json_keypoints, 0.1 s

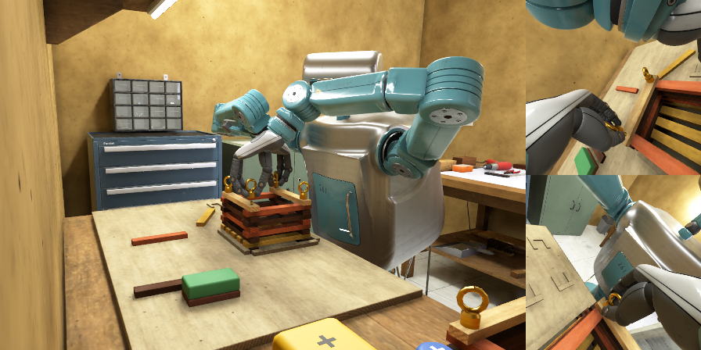R 379 9 142, -2 -3 -100, -95 -30 3, 9, tips 16 36 124, 20 60 125, 4 58 125. L 512 144 154, 0 0 -100, -89 45 0, 9, tips 15 -35 124, 21 -59 125, 4 -60 125. Base. Camera 877 891 338, -46 -87 -18, -89 46 1
{"right": {"points": [380.8, 13.1, 261.5, 392.4, 13.2, 141.2, 365.1, 4.7, 142.0], "thumb": [15.6, 35.7, 123.8], "index": [20.4, 60.3, 125.2], "middle": [3.9, 58.4, 125.0]}, "left": {"points": [511.8, 144.3, 273.9, 499.0, 150.4, 153.9, 525.1, 137.3, 154.0], "thumb": [15.2, -35.3, 123.6], "index": [21.1, -59.3, 124.8], "middle": [3.9, -59.7, 124.6]}, "base": [0.0, 0.0, 0.000]}

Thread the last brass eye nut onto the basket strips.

{"right": {"points": [381.1, 13.2, 262.0, 388.8, 12.0, 141.9, 369.7, 6.1, 142.4], "thumb": [15.6, 46.7, 119.8], "index": [19.8, 50.4, 121.9], "middle": [4.3, 54.4, 123.4]}, "left": {"points": [512.7, 144.2, 273.7, 503.6, 148.4, 153.7, 521.4, 139.3, 153.7], "thumb": [16.2, -42.3, 121.6], "index": [20.7, -54.2, 122.6], "middle": [4.0, -57.5, 123.6]}, "base": [-0.1, -0.1, 0.000]}
